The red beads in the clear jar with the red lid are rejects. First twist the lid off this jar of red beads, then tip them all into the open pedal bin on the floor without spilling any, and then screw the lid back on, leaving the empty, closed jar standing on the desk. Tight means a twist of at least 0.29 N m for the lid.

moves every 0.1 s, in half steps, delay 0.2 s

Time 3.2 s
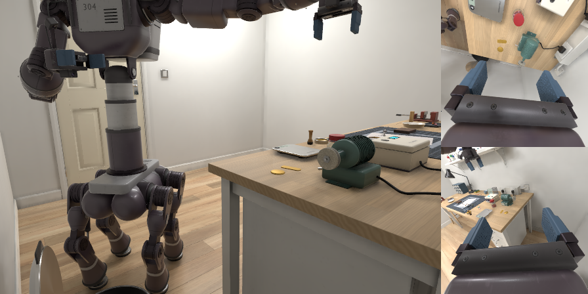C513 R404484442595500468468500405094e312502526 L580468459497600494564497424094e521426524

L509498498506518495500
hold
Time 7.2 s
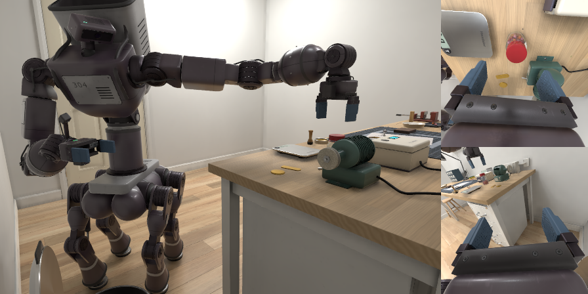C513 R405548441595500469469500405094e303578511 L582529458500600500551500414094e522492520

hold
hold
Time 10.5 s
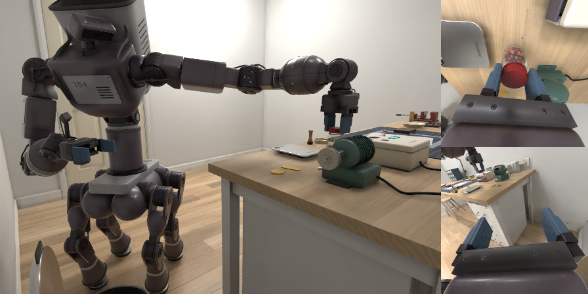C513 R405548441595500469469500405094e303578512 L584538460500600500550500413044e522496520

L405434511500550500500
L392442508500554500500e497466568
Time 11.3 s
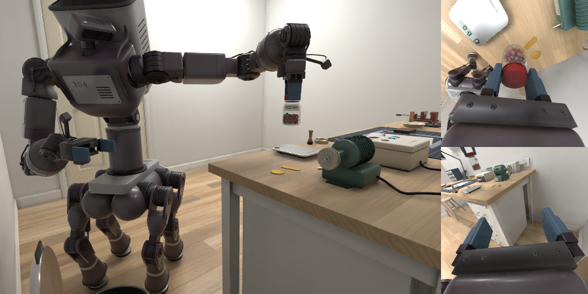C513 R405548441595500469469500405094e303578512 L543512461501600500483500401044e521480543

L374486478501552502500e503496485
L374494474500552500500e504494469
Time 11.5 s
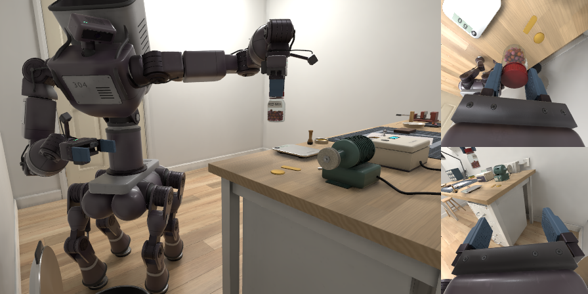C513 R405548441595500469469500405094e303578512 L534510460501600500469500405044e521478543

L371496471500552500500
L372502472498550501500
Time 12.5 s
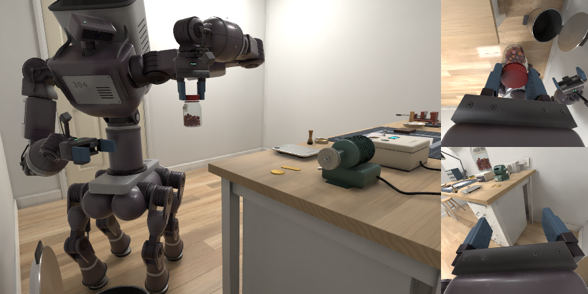C513 R405548441595500469469500405094e303578512 L467514445501600500406501467044e520469510

L378540476498550501500
L379546478500550503500
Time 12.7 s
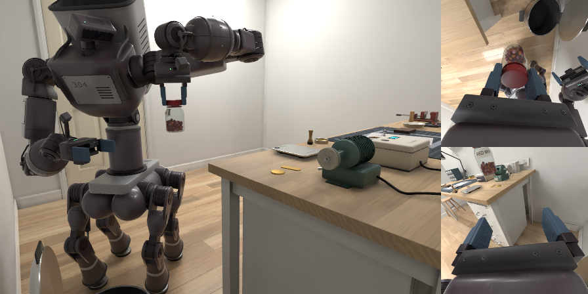C513 R405548441595500469469500405094e303578512 L455518443501600500401501483044e516463498

L381550481500548503500
L390550482500544500500e419462388
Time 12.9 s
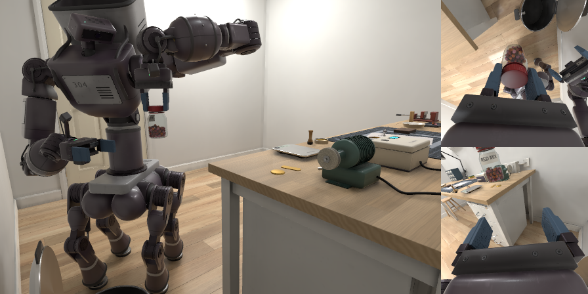C513 R405548441595500469469500405094e303578512 L443522440501600500400501501044e510458486

L403546486500540500500e417480400
L429536490498530501500
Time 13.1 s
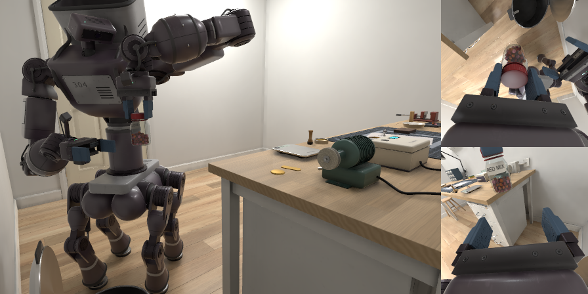C513 R405548441595500469469500405094e303578512 L431527439500600500402500518044e501453474

L454522493498520501500
L479510496
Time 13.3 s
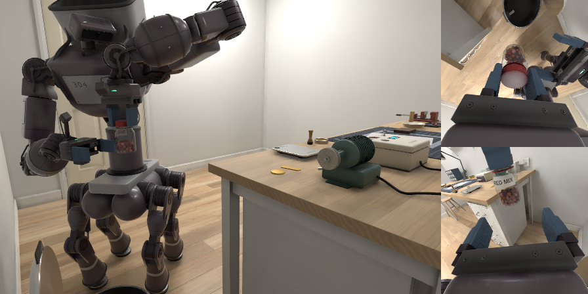C513 R405548441595500469469500405094e303578512 L422532438501600501405500531044e494452466

hold
L499500498
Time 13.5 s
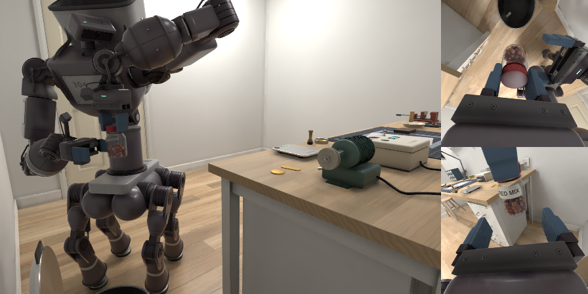C513 R405548441595500469469500405094e303578512 L418533437500600500407500536044e492452463

hold
R502500499500500500484
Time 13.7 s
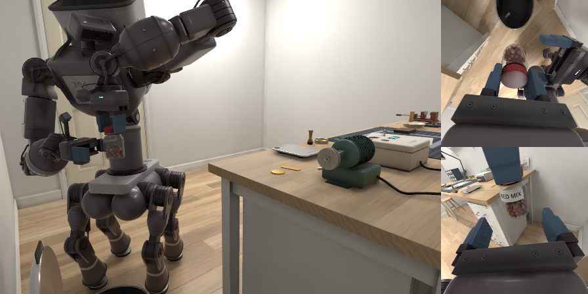C513 R405548441595500469469500405094e303578512 L418534437500600500407500536044e492452463

R510500497
R521500494
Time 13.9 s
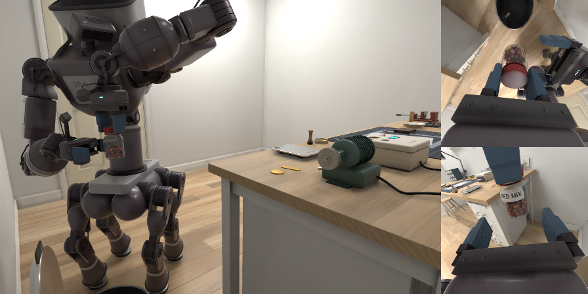C513 R405548441595500469469500405094e303578512 L418534437500600500407500536044e492452463

R539500488
R554500481
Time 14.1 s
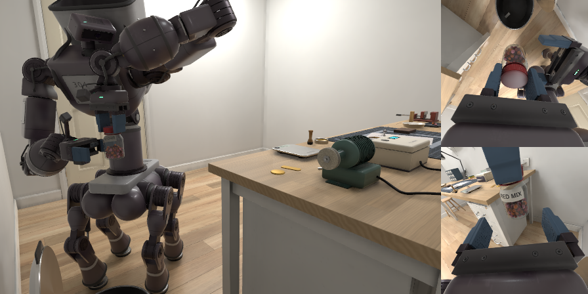C513 R407548441595500469469500405086e304578511 L418534437500600500407500536044e492452463

R561500478500498500500
R558500477
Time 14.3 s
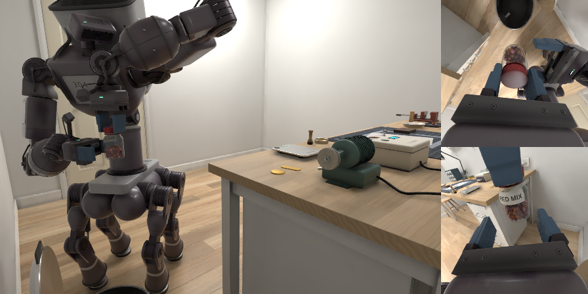C513 R411548439595500469469500405078e309577508 L418534437500600500407500536044e492452463

R545500483
R531500488
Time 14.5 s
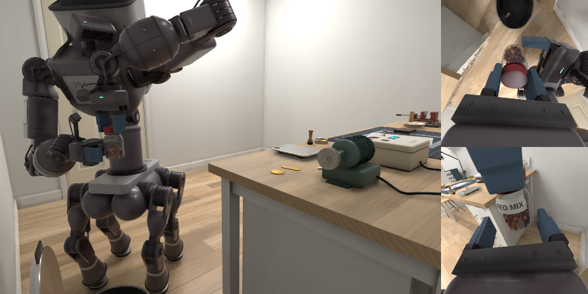C513 R417548437595500470470500405078e314576505 L418534437500600500407500536044e492452463

R515500496
hold
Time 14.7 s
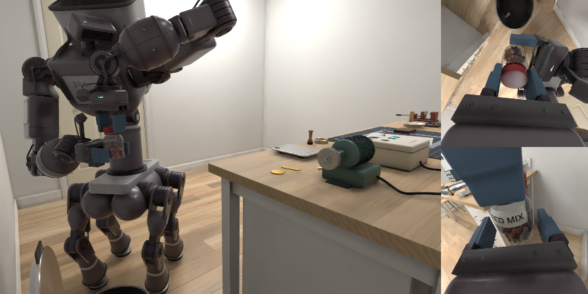C513 R422548435595500470470500405078e317575503 L418534437500600500407500536044e492452463

R500500500
R500500500500500500460
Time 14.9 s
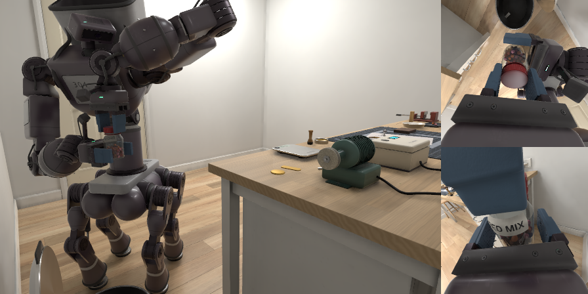C513 R423548435595500470470500405078e317575503 L418534437500600500407500536044e492452463

R500500500500500500460
R500500500500500500460
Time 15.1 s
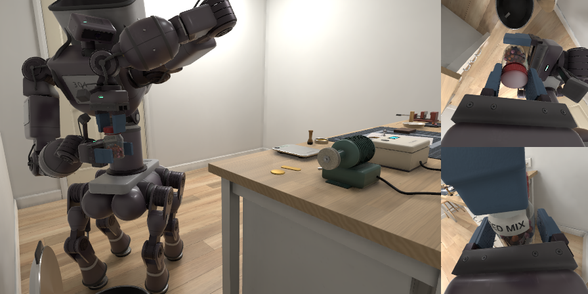C513 R423548435595500470470500405078e317575503 L418534437500600500407500536044e492452463

hold
R500500500500500500460
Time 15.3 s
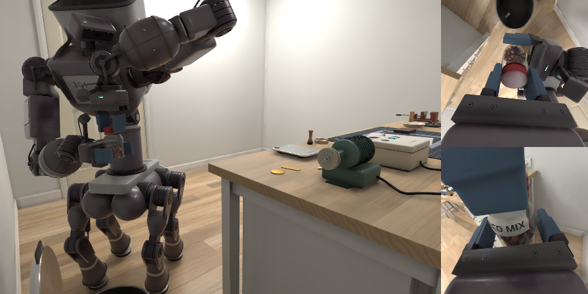C513 R423548435595500470470500405078e317575503 L418534437500600500407500536044e492452463

R500500503500500500460
R500500503500500500490 L499500498498496501500
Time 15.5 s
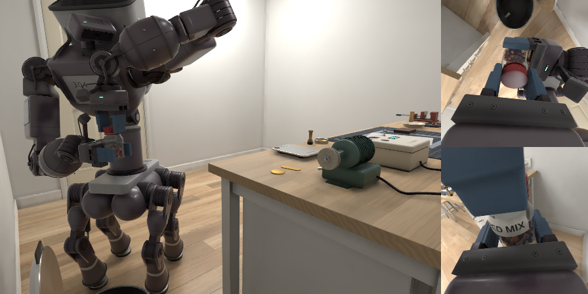C513 R423548434595500469469500405054e317575503 L418534437500600500407500536044e492452463

R501500502500500500490 L500498497498474501500
R501498502500500500490 L500498497498444501500
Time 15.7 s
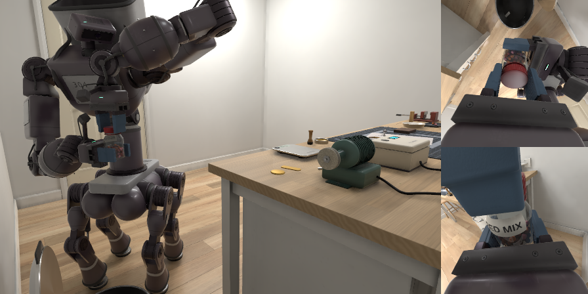C513 R423548434595500469469500405052e317575503 L418534437500600501407500536044e492452463

L500498497498412501500
L499498498498392501500
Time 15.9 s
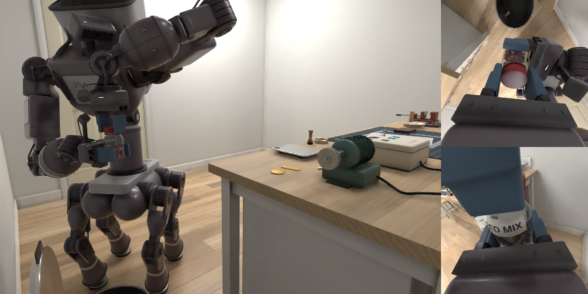C513 R423548434595500470470500405052e317575502 L418534437500600501404500527044e492451463

L499498498497384500500e500500500
L499498498500382500500
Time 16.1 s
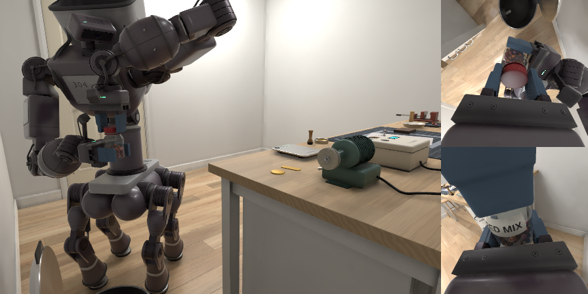C513 R423548434596501471471500404052e317575502 L418534437500600501400500505044e492451463

L499500498500382500500
L499498498498382501500
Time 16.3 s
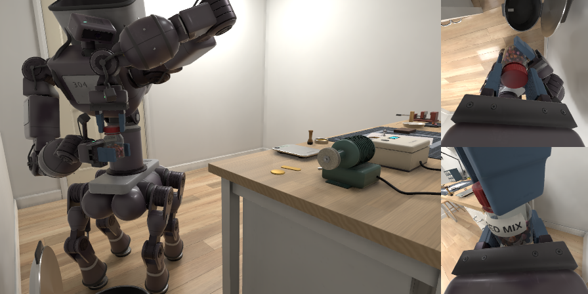C513 R423548434595500470470500405052e317575503 L418533437500600500410500456044e491451463

L499498498498384501500e501500502
R501500502 L499498498498384501500
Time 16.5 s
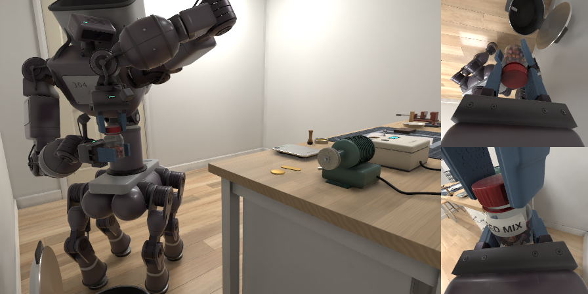C513 R423548434595500469469501405052e317575503 L418533437500600501428501431044e491451463

L499500496500382500500
L498498497498382501500
